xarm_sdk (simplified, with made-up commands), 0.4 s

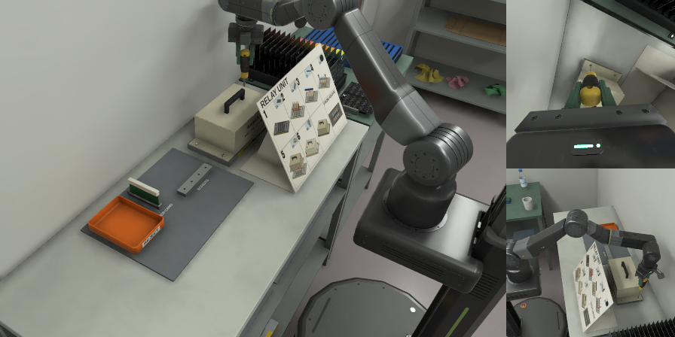R 730 -264 195, -1 0 -100, -89 -45 1, 31. Base. Camera 74 901 934, 34 -66 -68, -87 -50 5
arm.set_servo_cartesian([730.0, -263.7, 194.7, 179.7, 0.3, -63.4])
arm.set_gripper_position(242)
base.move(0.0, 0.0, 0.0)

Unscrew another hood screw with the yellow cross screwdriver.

arm.set_servo_cartesian([730.2, -261.4, 192.7, 180.1, 0.6, -13.3])
arm.set_gripper_position(170)
